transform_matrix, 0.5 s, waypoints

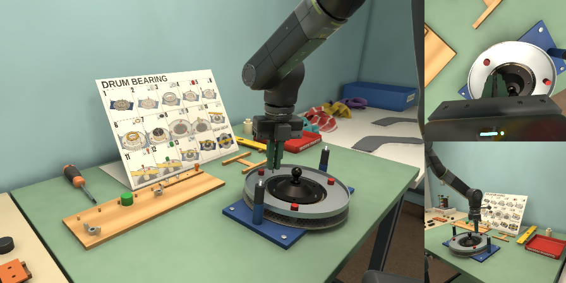R 349 -353 933, 0 0 -100, -91 -41 0, 7. Base. Camera 320 348 1239, 24 -91 -34, -96 -27 2
matrix: 0.414 -0.910 -0.001 0.349 -0.910 -0.414 0.000 -0.353 -0.001 0.001 -1.000 0.933; gripper: 0.007
base: 0.000 0.000 0.000

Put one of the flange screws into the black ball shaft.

matrix: 0.512 -0.859 -0.001 0.339 -0.859 -0.512 0.002 -0.353 -0.002 0.000 -1.000 0.917; gripper: 0.000
